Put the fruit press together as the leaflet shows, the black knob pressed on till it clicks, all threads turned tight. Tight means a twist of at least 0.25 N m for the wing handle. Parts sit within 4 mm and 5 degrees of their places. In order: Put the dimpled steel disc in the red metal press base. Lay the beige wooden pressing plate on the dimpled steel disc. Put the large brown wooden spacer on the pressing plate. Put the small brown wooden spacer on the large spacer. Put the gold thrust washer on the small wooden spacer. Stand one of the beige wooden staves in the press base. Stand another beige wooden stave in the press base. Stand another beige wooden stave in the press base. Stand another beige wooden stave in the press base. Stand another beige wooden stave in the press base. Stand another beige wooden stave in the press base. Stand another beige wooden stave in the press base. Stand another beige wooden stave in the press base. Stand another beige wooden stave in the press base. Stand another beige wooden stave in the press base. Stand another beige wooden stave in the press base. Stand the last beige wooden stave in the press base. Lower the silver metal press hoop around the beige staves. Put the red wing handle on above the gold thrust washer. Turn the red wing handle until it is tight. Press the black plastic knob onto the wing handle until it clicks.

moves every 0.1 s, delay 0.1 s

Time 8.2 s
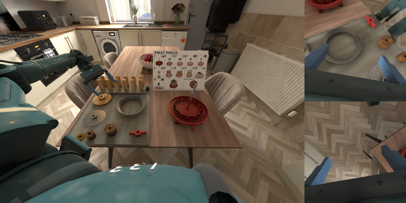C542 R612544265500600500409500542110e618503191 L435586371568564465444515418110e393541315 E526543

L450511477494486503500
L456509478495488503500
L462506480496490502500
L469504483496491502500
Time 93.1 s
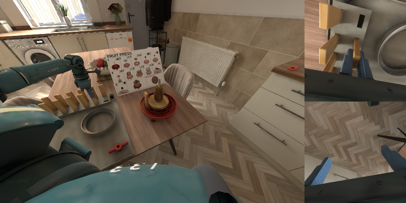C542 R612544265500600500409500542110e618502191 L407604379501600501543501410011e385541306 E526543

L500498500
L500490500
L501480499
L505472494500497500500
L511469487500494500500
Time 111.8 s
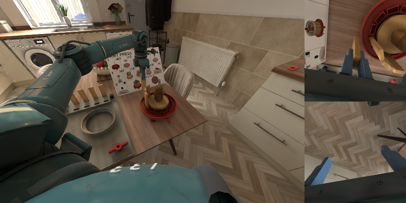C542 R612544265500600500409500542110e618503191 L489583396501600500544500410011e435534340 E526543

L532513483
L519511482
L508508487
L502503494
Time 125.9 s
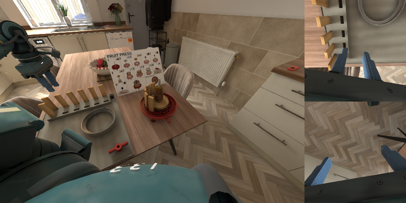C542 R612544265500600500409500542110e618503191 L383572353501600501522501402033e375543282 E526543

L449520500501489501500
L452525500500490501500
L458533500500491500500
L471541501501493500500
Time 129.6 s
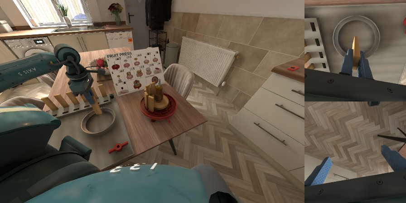C542 R612544265500600500409500542110e618502191 L432585345500600502518502402011e378540292 E526543

L554497495500505500500
L554497495500505499500
L553497495500505499500
L553497495500506500500e535496539
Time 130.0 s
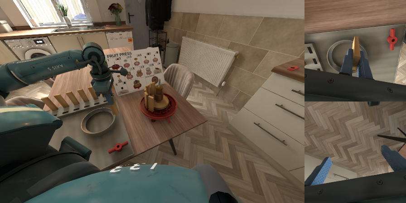C542 R612544265500600500409500542110e618502191 L455584343500600501511501401011e388540310 E526543

L554497496500506500500e538494538
L554497496500505499500
L554497496500505499500
L554499499500506499500
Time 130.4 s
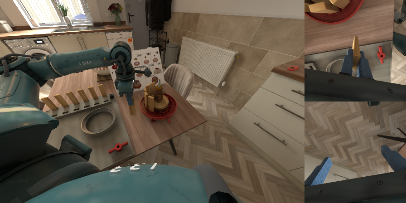C542 R612544265500600500409500542110e618503191 L479583341500600500502500400011e405538327 E526543

L553501503500507500500
L547506511500506500500
L538511522
L525513526
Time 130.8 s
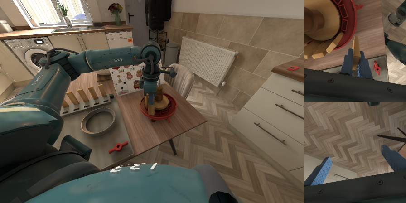C542 R612544265500600500409500542110e618502191 L502583342500600500493500400011e427538338 E526543

L511512523
L502508515
L499504507
hold
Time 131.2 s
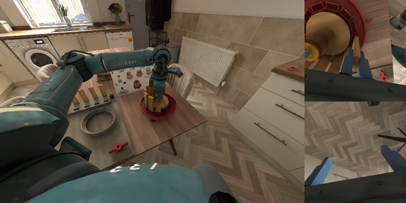C542 R612544265500600500409500542110e618502191 L509588351501600500492500400011e434540340 E526543

hold
hold
L499503500
L499506500500499499500e497500500
L500509500e498499500
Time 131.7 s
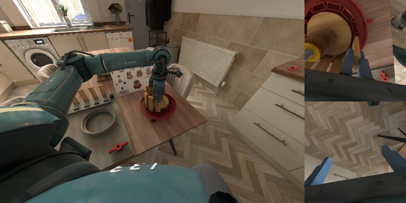C542 R612544265500600500409500542110e618502191 L509589352501600500492500400011e434541340 E526543

L500509501e500501500
L500510501e501504500
L500509500
L500506500
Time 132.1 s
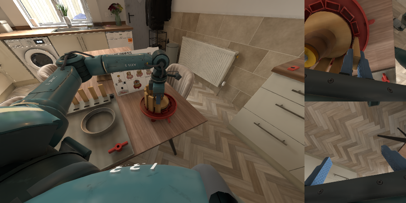C542 R612543265500600500409500542110e618502191 L509593352501600500493500400011e433541340 E526543

hold
L500500500
hold
L500500500500500500519
hold
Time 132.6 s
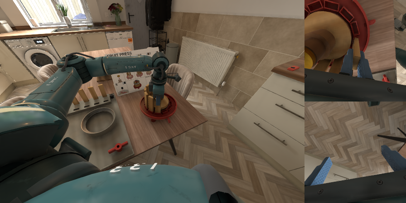C542 R612544265500600500409500542110e618502191 L509594352502600500493500400011e433542340 E526543

hold
hold
L500498500
L500489500
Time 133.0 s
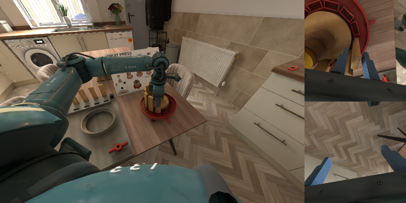C542 R612544265500600500409500542110e618502191 L509594352502600500493500400030e433542340 E526543

L500477500
L499463500
L497453501500500500503
L493449503
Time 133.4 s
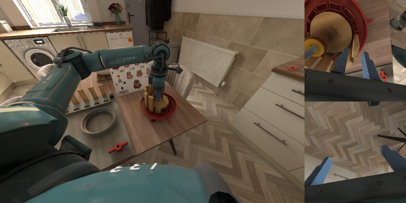C542 R612544265500600500409500542110e618502191 L508582352502600500493501400030e433538340 E526543

L487450506500499501500
L476457511500496501500e486475493
L466465516500494500500e476475489
L459472519500494500500e471479486
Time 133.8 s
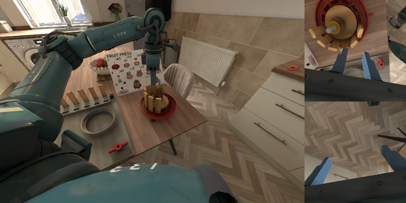C542 R612544265500600500409500542110e618502191 L500562356501600501497501400033e430528338 E526543

L456477521500494500500e473487487
L454482522500494500500e473495487
L454487522500493501500e476495487
L453492523500493501500e477498487
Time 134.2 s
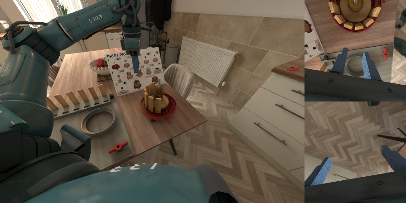C542 R612544265500600500409500542110e618502191 L480553365501600501507501400033e418522332 E526543

L452497523500493500500e478503488
L451503523500493500500e480506489
L452508523500492501500
L454513523500492501500
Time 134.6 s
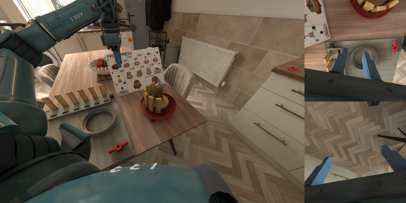C542 R612544265500600500409500542110e618502191 L459552375501600501518501402033e408523327 E526543

L454519522500492500500
L456523521501493500500
L458526520501493501500
L460529520500493501500
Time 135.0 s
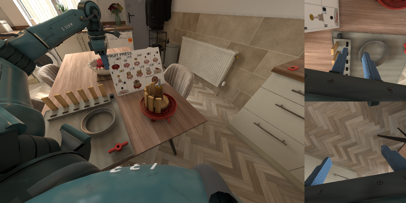C542 R613544265500600500409500542110e618502191 L440560385501600501529501404033e402528323 E526543

L461532519500493500500
L463535518500493500500
L465537517500494500500
L471541514501495500500
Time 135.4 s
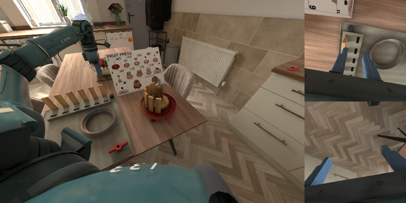C542 R612544265500600500409500542110e618502191 L423575393501600500539500408033e400532322 E526543

L478546511501496501500
L487548507
L495545503
L499535501
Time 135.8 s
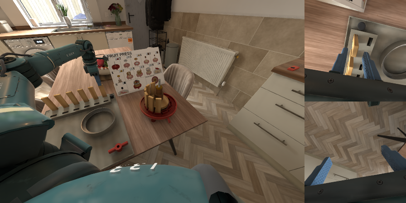C542 R612544265500600500409500542110e618502191 L414595398500600501543500410033e400538323 E526543

L500523500
L501511500
hold
hold
